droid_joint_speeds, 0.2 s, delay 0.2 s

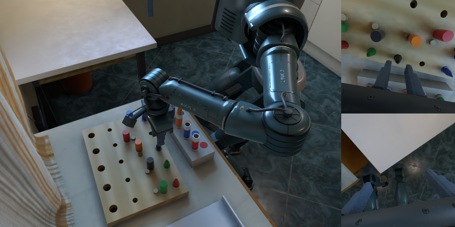R joints 109 51 -90 119 -73 97 -111, 372 -187 222, 0 0 -100, 0 -100 0, 110. L joints 88 79 -94 119 87 -85 62, 368 350 80, -1 0 -100, 36 -93 0, 28. Torso joints 247. Base. Camera 375 849 727, -6 -67 -74, -100 7 1

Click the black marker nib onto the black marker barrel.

[0.00, 0.00, 0.00, 0.00, 0.00, 0.00, 0.00, 0.00, 0.00, 0.00, 0.00, -0.01, 0.00, 0.00, -0.01, 0.74, 0.000, 0.000, 0.000, 0.00]
